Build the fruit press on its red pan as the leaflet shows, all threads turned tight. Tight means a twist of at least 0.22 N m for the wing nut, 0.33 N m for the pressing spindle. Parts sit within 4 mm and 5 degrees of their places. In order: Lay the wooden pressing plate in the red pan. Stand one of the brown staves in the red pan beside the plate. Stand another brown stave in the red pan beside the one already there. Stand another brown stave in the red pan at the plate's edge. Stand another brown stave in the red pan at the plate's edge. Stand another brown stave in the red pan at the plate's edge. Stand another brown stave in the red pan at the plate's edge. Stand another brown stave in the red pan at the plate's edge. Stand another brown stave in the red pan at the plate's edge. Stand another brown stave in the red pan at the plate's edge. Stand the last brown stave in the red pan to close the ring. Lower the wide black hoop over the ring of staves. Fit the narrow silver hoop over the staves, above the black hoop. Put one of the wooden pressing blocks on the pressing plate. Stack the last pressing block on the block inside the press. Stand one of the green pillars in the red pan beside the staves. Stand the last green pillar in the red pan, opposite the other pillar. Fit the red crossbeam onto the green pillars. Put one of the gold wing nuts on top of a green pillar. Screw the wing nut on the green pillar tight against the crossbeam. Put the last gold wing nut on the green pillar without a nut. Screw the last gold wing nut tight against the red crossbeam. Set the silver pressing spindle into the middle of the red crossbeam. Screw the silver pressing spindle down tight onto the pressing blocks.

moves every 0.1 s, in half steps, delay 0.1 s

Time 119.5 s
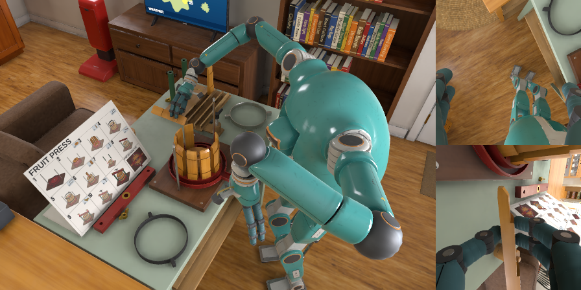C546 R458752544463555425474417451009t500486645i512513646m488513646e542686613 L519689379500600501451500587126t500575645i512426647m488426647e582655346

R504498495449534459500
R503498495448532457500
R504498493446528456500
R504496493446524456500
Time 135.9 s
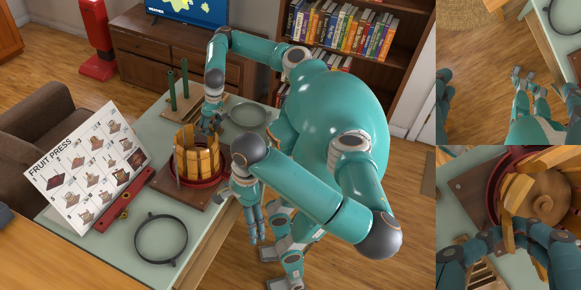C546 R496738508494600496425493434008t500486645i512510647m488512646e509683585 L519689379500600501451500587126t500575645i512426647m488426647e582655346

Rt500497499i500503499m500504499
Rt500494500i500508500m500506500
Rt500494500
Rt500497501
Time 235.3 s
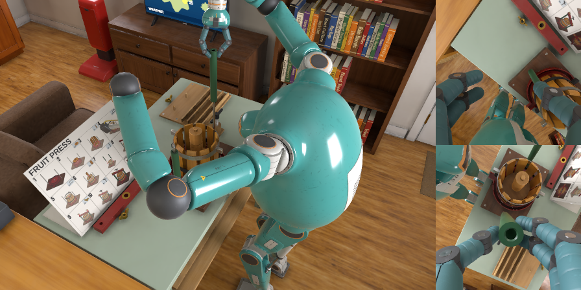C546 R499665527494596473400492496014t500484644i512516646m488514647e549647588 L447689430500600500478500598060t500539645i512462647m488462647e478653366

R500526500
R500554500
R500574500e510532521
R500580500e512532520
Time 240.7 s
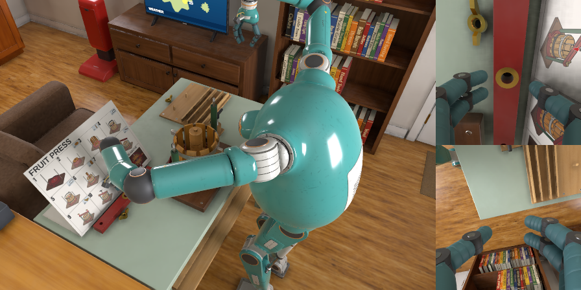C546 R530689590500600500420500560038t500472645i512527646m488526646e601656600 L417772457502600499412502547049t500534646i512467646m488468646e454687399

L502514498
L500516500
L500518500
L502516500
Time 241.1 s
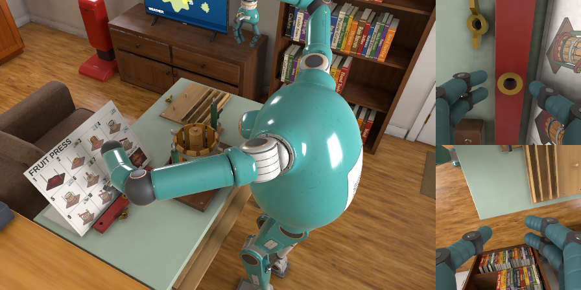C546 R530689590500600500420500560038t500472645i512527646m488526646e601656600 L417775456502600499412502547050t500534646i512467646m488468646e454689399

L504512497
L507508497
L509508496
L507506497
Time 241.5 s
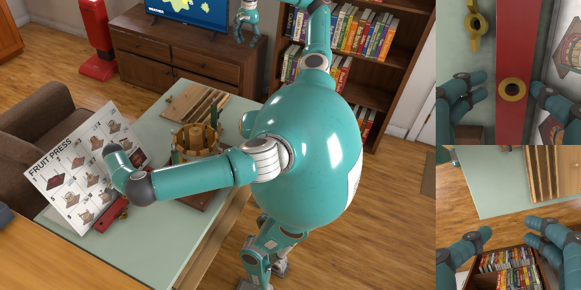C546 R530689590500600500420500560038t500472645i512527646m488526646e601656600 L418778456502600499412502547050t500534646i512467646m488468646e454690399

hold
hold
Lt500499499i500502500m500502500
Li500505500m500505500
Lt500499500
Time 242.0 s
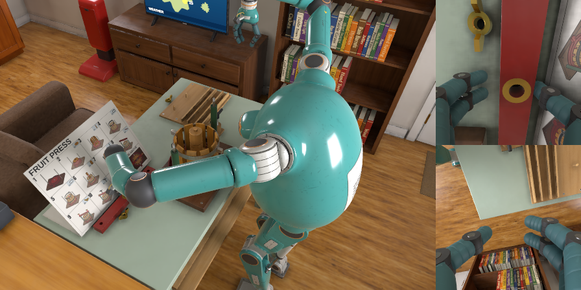C546 R530689590500600500420500560038t500472645i512527646m488526646e601656600 L419779455502600499412502547051t500536645i512468646m488468646e454690399

Lt500500501i500505500m500505500
Lt500500501i500505500m500504500
Lt500499500i500505500m500504500
Li500505500m500504500
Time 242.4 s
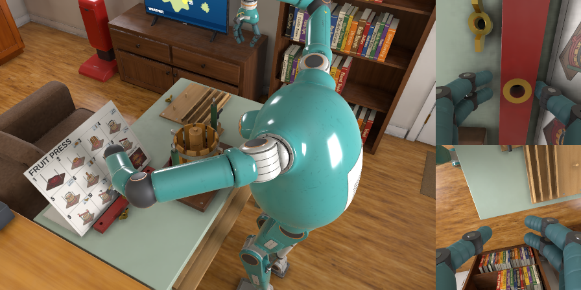C546 R530689590500600500420500560038t500472645i512527646m488526646e601656600 L419779455502600499412502547046t500537646i512474646m488474646e454690399

Lt500499499i500505500m500504500
Li500505500m500504500
Li500505500m500504500
Li500505500m500504500
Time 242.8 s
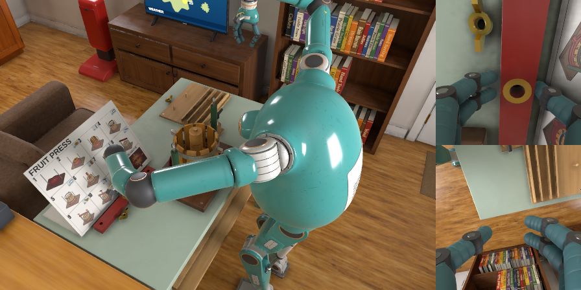C546 R530689590500600500420500560038t500472645i512527646m488526646e601656600 L419779455502600499412502547041t500537645i512480646m488479646e454690399

Li500505500m500504500
Li500505500m500504500
Li500505500m500504500
Li500499500m500504500
Lm500504500
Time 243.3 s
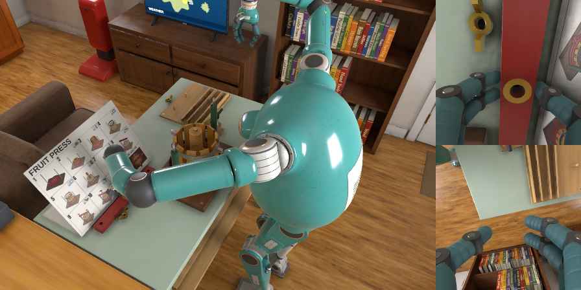C546 R530689590500600500420500560038t500472645i512527646m488526646e601656600 L419779455502600499412502547036t500537645i512485647m488484647e454690399

Lt500491499i500507497m500505498
Lt500480496i500516494m500513495
Lt500470491i500523490m500520490
Lm500521490
Lt500470490i500523490m500522490
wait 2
L500474500
L500444500e500464490
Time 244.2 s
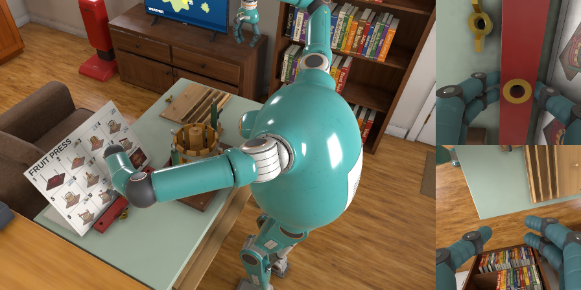C546 R530689590500600500420500560038t500472645i512527646m488526646e601656600 L419779455502600499412502547032t500535645i512486646m488486646e454690399

L498402500
L502374500
L507364507
L517372517
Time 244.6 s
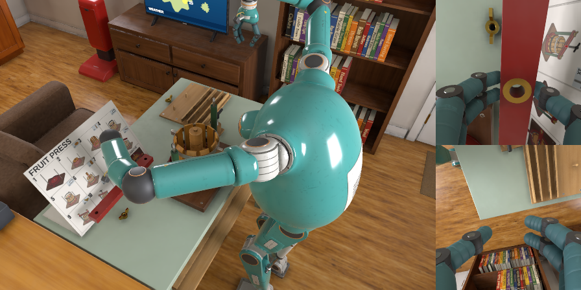C546 R530689590500600500420500560038t500472645i512527646m488526646e601656600 L419757455502600499412502547032t500535645i512486647m488486646e455680395

L535386534
L552400551
L570418568e495462536
L580432579e492466546
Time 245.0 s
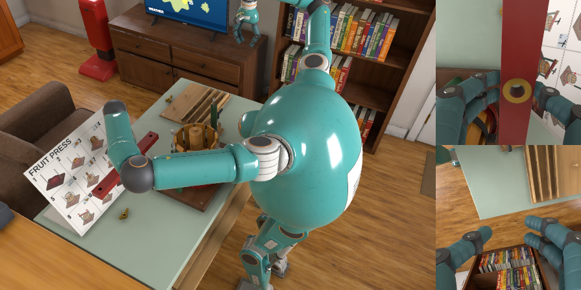C546 R530689590500600500420500560038t500472645i512527646m488526646e601656600 L428734464502600499412502547032t500535645i512486647m488486646e456670396

L585440575e493472550
L588442569e495472550
L595442561e497470551
L602442554e501468549
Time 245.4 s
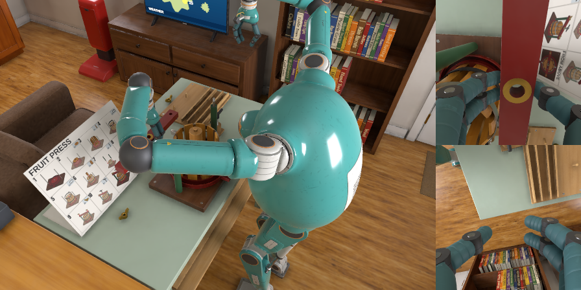C546 R530689590500600500420500560038t500472645i512527646m488526646e601656600 L447722480502600499412502547032t500535645i512486647m488486646e454663406

L606440543e504462544
Re502494498 L611440536e509460545
L610446530e509462549
L605446529e514458550
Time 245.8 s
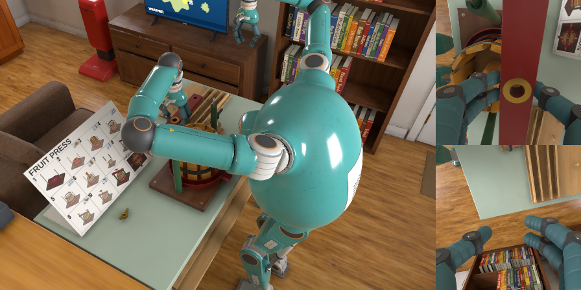C546 R530689590500600500420500560038t500472645i512527646m488526646e601656600 L470710490502600499412502547032t500535645i512486647m488486646e455656416

L577478520e508478541
L547496513e505490528
L521506504e500500512
Le501500504
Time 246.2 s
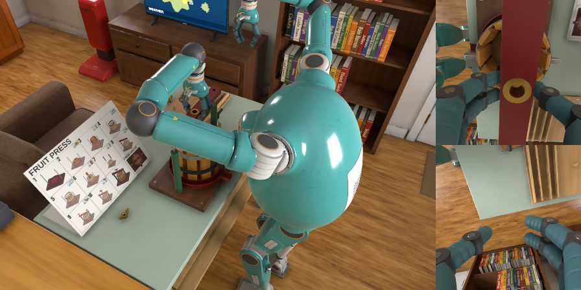C546 R530689590500600500420500560038t500472645i512527646m488526646e601656600 L485706494502600499412502547032t500535645i512486647m488486646e457650425

L498496500
hold
hold
L498500498498500500500
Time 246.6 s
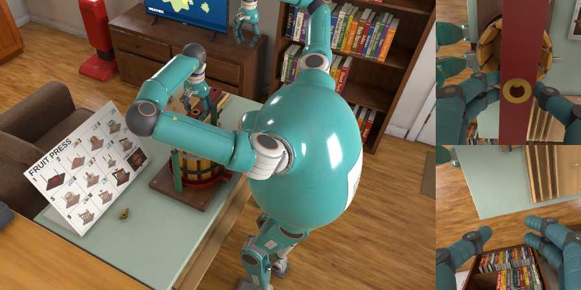C546 R530689590500600500420500560038t500472645i512527646m488526646e601655600 L485706494502600499412502547032t500535645i512486647m488486646e457651425

L495502495496500501500
L495500497
hold
hold
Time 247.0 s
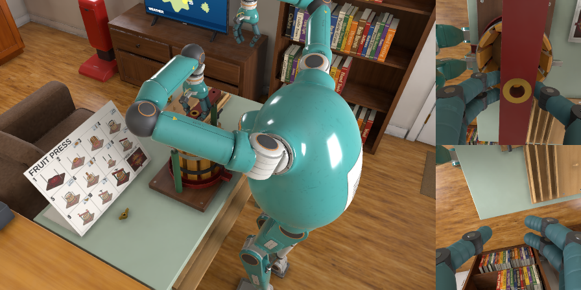C546 R530689590500600500420500560038t500472645i512527646m488526646e601656600 L484707493502600497411503546032t500535645i512486647m488486646e457651426

hold
hold
L502496498502500500500
L502498498
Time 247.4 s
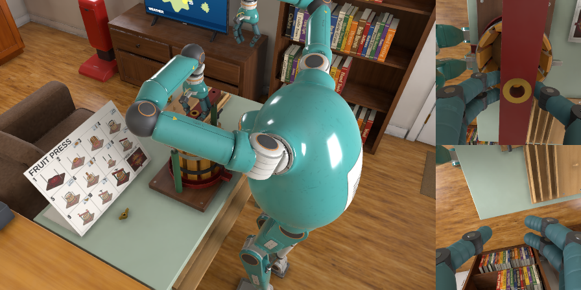C546 R530689590500600500420500560038t500472645i512527646m488526646e601656600 L484707493502600497412503547032t500535645i512486647m488486646e457651426

L502502498
L500506500
L500506500
L500506500
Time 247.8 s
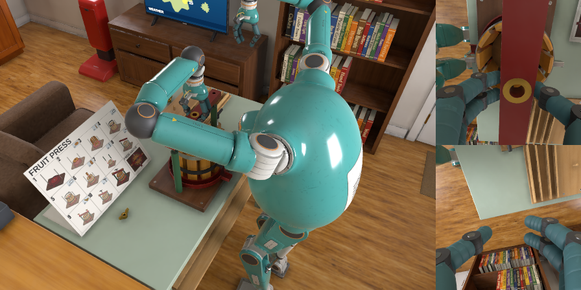C546 R530689590500600500420500560038t500472645i512527646m488526646e601656600 L484709493503600498411503546032t500535645i512486647m488486646e456652425

L500506500
hold
L502498500
hold
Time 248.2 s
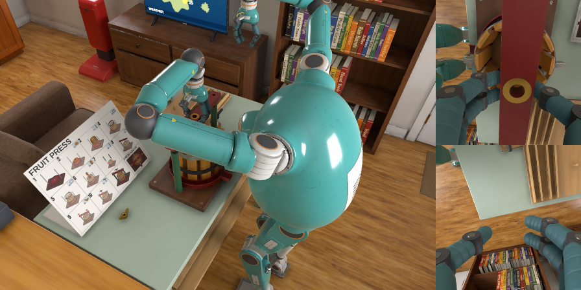C546 R530689590500600500420500560038t500472645i512527646m488526646e601656600 L484710493503600498411503546032t500535645i512486647m488486646e456653425

hold
L500506500
L500516500
L500520500
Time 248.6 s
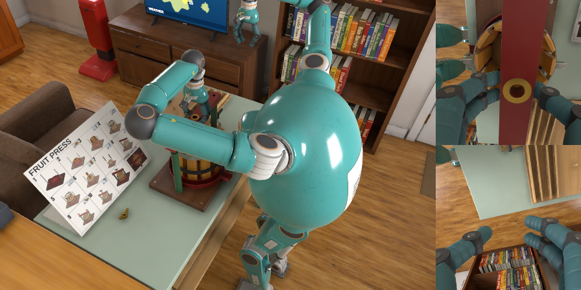C546 R530689590500600500420500560038t500472645i512527646m488526646e601656600 L484712493503600498412503547032t500535645i512486647m488486646e456653425

L500516500
L500514500
L500512500
L500506500
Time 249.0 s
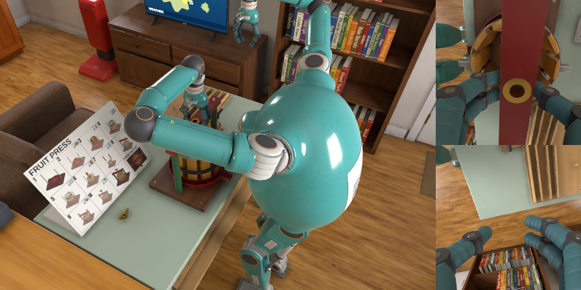C546 R530689590500600500420500560038t500472645i512527646m488526646e601656600 L484717493503600498411503546032t500535645i512486647m488486646e455656425

hold
hold
L502500500t500478494i500518493m500517493
Lt500492499i500506498m500506498
L500500500t500501500i500499500m500499500
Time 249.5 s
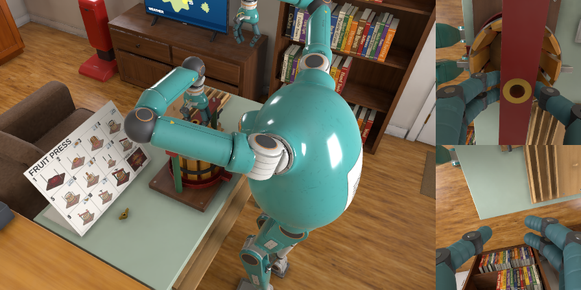C546 R530689590500600500420500560038t500472645i512527646m488526646e601656600 L484718493502600498411503546032t500535645i512486647m488486646e455657425

Lt500502500i500498500m500498500
L500502500t500503500i500497500m500497500
Lt500503500i500496500m500496500
Lt500512500i500480500m500480500
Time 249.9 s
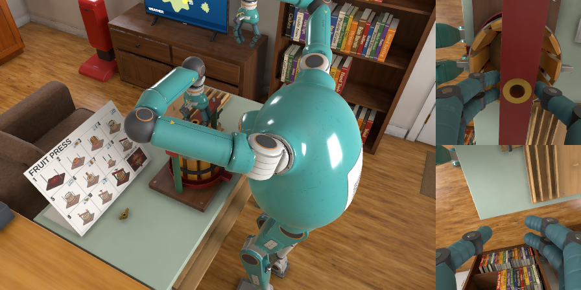C546 R530689590500600500420500560038t500472645i512527646m488526646e601656600 L484718493502600498412503547038t500538645i512483647m488483647e455657426

Lt500512500i500477500m500477500
Lt500507500
Lt500499500
L500494500t500495500
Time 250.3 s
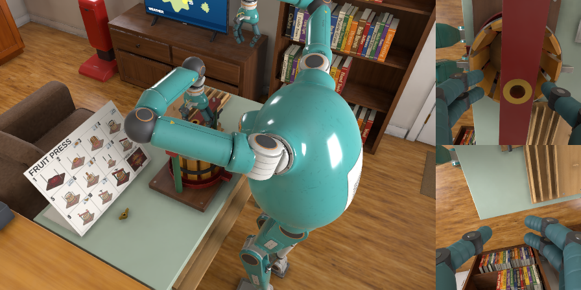C546 R530689590500600500420500560038t500472645i512527646m488526646e601656600 L484718493502600498412503547070t500549645i512461647m488461647e455657426

L500472500t500494500
L496446501
L482422499500504500500e514460487
L461424499500506500500
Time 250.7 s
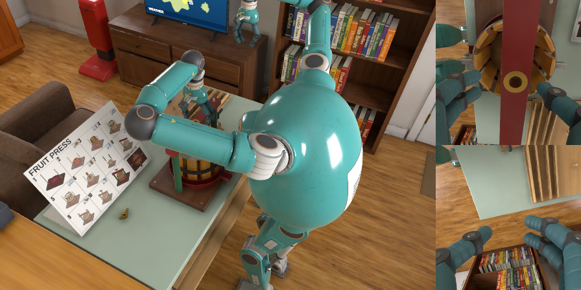C546 R530689590500600500420500560038t500472645i512527646m488526646e601656600 L483710493502600498412503547066t500543645i512460647m488459647e456654425

L428472497500506500500
L399530495500508500500
L388558491500508500500
L395564483500508500500
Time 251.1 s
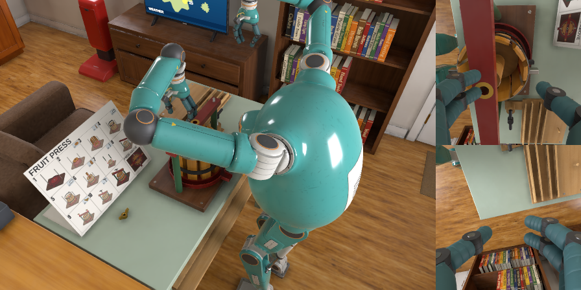C546 R530689590500600500420500560038t500472645i512527646m488526646e601655600 L469706493503600498414503551066t500542645i512459647m488459647e456654421

L404570465500508502500
L417572448500508502500
L426572433500506502500
L435572423500506502500
